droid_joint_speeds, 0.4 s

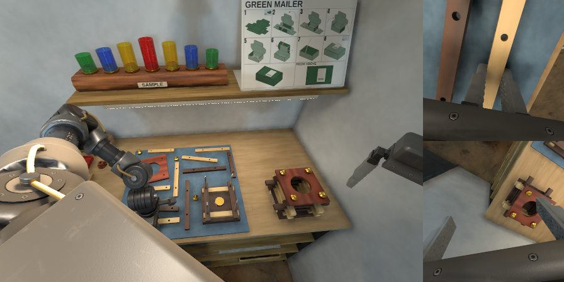R joints 147 19 -126 126 -49 36 -156, 404 -157 468, 0 0 -100, 19 98 0, 110. L joints 58 63 -122 127 -42 -44 -96, 220 368 24, 0 0 -100, -80 -59 0, 19. Torso joints 925. Base. Head 32 46. Camera 119 43 762, 59 37 -72, 53 -85 0

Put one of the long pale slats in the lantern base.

[0.00, 0.00, 0.00, 0.00, 0.00, 0.00, 0.00, 0.00, 0.05, 0.02, 0.00, 0.06, -0.07, 0.00, 0.06, 0.90, 0.000, 0.000, 0.000, 0.000, 0.00, 0.00]
